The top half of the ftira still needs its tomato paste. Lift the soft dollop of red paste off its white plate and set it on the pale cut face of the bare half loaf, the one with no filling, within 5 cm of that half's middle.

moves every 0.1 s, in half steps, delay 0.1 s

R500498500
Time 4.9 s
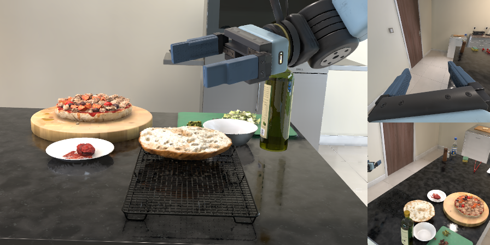C515 R503520395410517460457484589094e639450375

R493502509500500498500
R483508526503500492500
R471518549503500488500
R458524570504500484500
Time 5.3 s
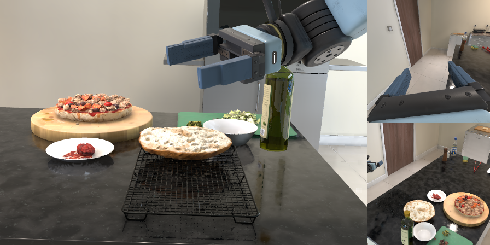C515 R501521399411521460457484589094e636450376

R449532583504502480500
R446536591504508480500
R446538593504514482500
R444540595502518484500
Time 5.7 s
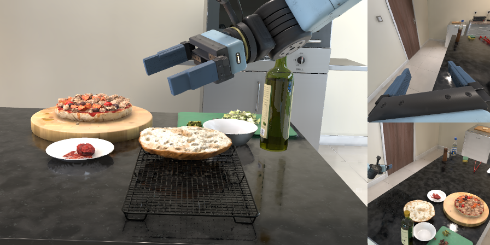C515 R490528417413534464458488590094e620447385

R444540595502522484500
R444542595502526484500
R446542593501530486500
R446544593499534488500
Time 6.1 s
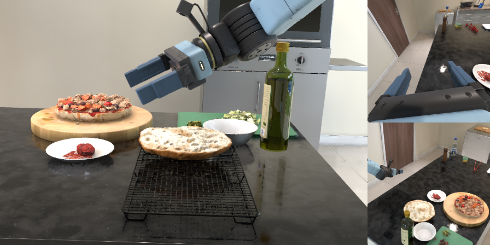C515 R480536434413543476469491595094e605448395

R450542589497538488500
R453540583497540490500
R457536578499540490500
R460536574499538490500
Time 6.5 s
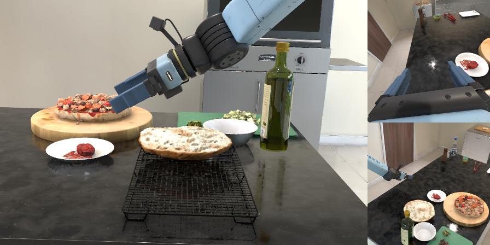C515 R468547455414551500497495600094e592451403

R464534571497538492500e446516516
R464532569497540492472
R467530563497540492500
R469532563495540491500
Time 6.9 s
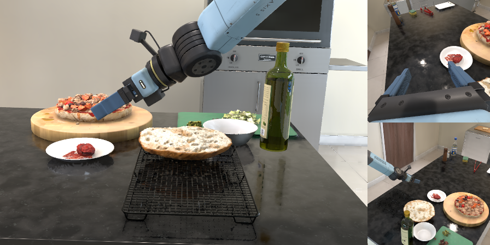C515 R460555471421557522524496597091e581454407

R469530561495538493500
R470528559495538493500
R472528557495538493500
R472530557495540493500
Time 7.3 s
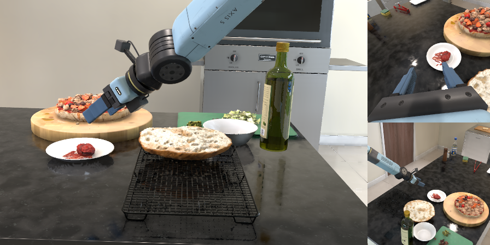C515 R453562484433562540549498587066e568459409

R472530555493538493500
R472528553493538493500
R476530558491538493500
R473532549491538493500
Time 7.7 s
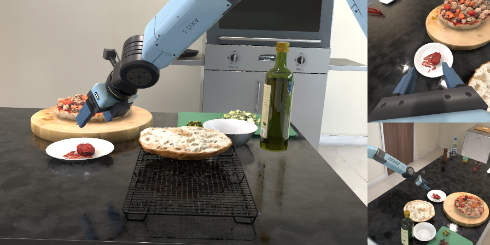C515 R448569496449568552571499570066e553466409

R479528550491534493500e450542535
R478524538493528493500e462538536
R486516533494522495500
R488514519496514498500
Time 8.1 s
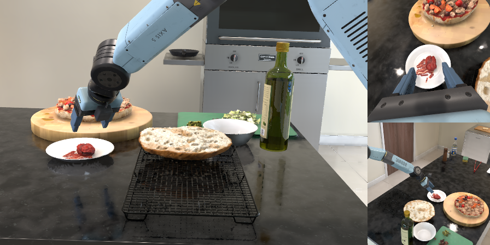C515 R444575505464573557584500554066e543475415

R495506512496508500500
R497502506498504500500
hold
hold
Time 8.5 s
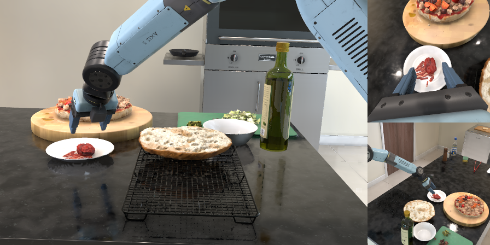C515 R442577508469575558588500547066e540478418

hold
hold
hold
R500494498
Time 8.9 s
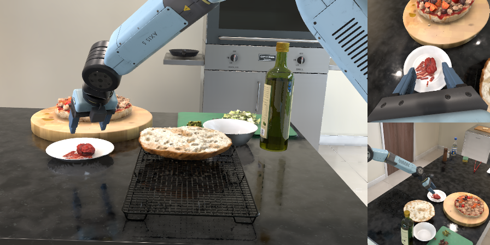C515 R442577508469575558588500547066e540478418

hold
R500494500
hold
hold
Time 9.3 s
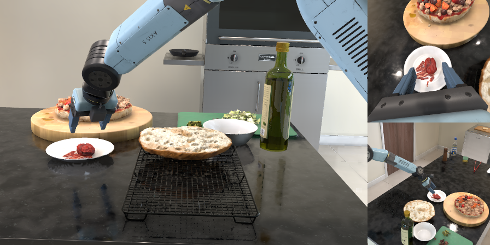C515 R442577508469575558588500547066e540478418

R500500500
R495508508
R492520517e491516525
R487536525e483526530
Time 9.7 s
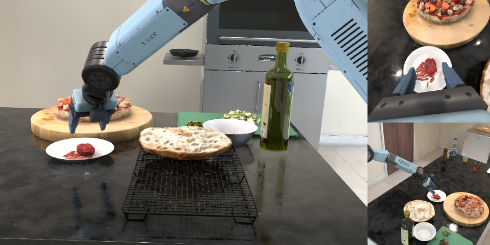C515 R441578509469575558588500547066e539479419

R485546529e473534525
R486546523e470534517
R490542517e475528511
R493534509e481522508
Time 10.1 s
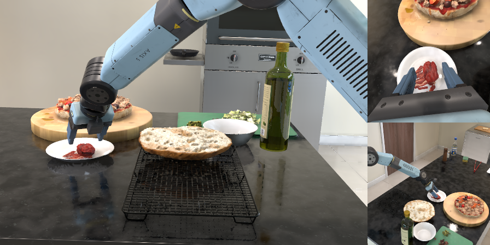C515 R439587515469575558588500547066e535485424

R495526508502500500465e485516504
R500516504e490512501
R500510502
hold
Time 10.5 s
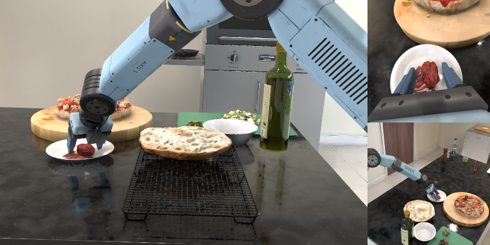C515 R438593516469575559588500547060e531489426

hold
hold
hold
hold
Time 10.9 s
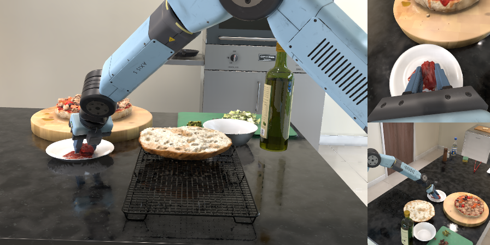C515 R438593516469575559588500547032e531489426

hold
hold
R500488498
R500476498
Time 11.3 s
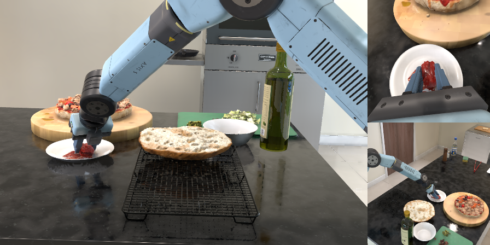C515 R438593516469575559588500547032e531489426

R504460500
R510448501
R520434498
R532428499
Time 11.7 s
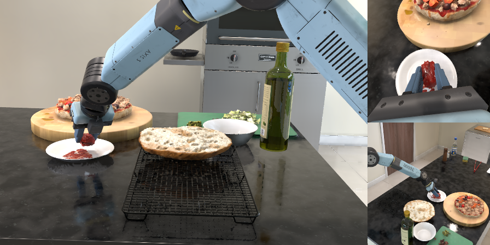C515 R439585516469575559588500547032e535486426

R540436500
R544452501
R538468500
R528478497
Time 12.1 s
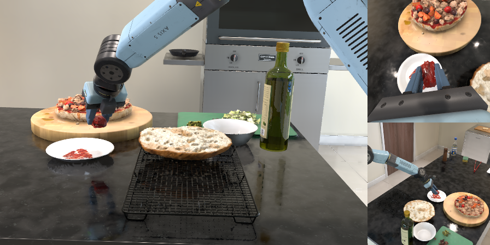C515 R447573516469575559588500547032e545477426

R514490500
R506494499
Re496500496
hold
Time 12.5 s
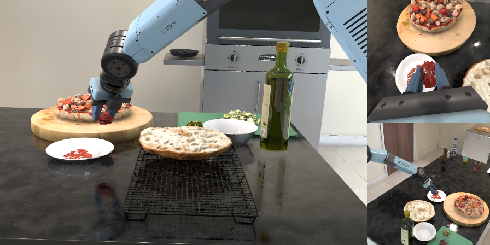C515 R450572516469575559588500547032e548474425

hold
hold
R516490500500502500500
R536484500498504500500
